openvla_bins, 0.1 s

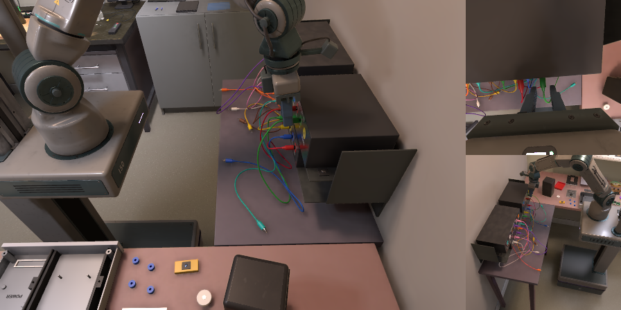R 121 -88 639, 19 70 69, 1 70 -71, 26. Base. Camera 1427, -4 -71 -70

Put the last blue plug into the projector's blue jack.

109 125 130 127 119 121 60 128 128 128
